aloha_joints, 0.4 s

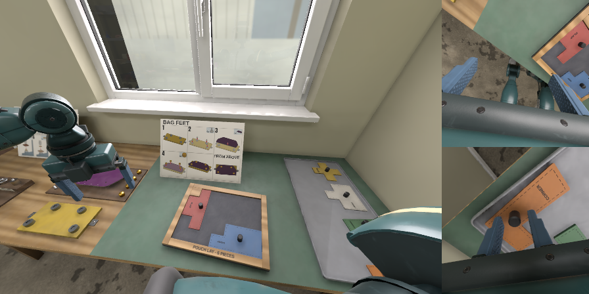R joints 55 121 -115 106 96 -33 -153, 71 -586 32, 0 0 -100, 76 65 0, 38. L joints 95 45 -85 107 96 -97 62, 437 181 274, 0 0 -100, 0 -100 0, 110. Torso joints 392. Base. Head -18 36. Camera 113 -27 586, 77 -25 -59, -31 -95 0
[1.666, 0.789, -1.483, 1.865, 1.682, -1.699, 1.088, 1.00, 0.962, 2.108, -2.009, 1.854, 1.677, -0.570, -2.665, 0.34, 0.392, 0.000, 0.000, 0.000, -0.316, 0.629]

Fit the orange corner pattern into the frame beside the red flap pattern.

[1.666, 0.788, -1.483, 1.865, 1.682, -1.699, 1.088, 1.00, 0.964, 2.091, -2.026, 1.843, 1.672, -0.552, -2.657, 0.34, 0.392, 0.000, 0.000, 0.000, -0.315, 0.629]
